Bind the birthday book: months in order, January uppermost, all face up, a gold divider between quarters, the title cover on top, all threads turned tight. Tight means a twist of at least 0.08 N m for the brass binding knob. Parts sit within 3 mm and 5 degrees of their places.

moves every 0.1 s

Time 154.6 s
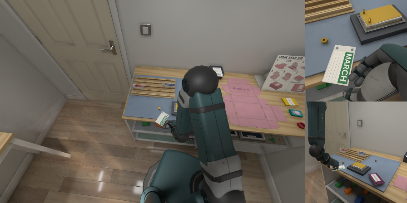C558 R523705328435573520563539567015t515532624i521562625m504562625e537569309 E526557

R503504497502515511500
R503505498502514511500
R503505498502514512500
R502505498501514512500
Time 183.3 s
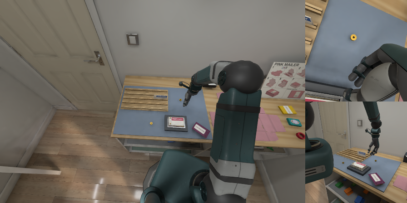C558 R558685361472580447538560571016t515531624i521562625m504561626e560562306 E526557

R476500500500495500500 B501500476
R476500500500495500500 B502500475
R476500500500495500500 B502500475
R477500500500495500500 B502500475
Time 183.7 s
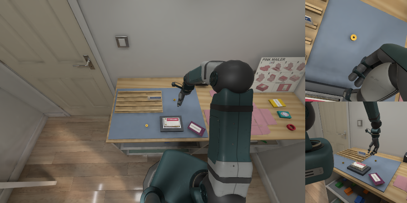C558 R547685361476580445532560573016t515531624i521562625m504561626e554562306 E526557

R476499498500495500500 B501500476
R476499498500496500500 B501500476
R476500498500496500500 B502500477
R476500497500495500500 B502500477
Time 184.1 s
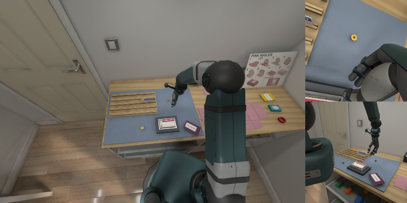C558 R537685360480580443526560575016t515531624i521562625m504561626e549562306 E526557

R477500497500495500500 B502500477
R478500496500496500500 B501500477
R478500496500496500500 B501500478
R479500496500495500500 B501500479
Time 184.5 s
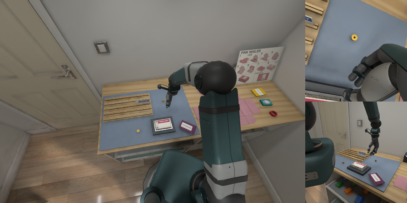C558 R527685359484580442521560577016t515531624i521562625m504561626e543562305 E526557

R479500496500495500500 B502500480
R479500496500496500500 B502500481
R481500495500496500500 B501500482
R482500495500496500500 B501500482
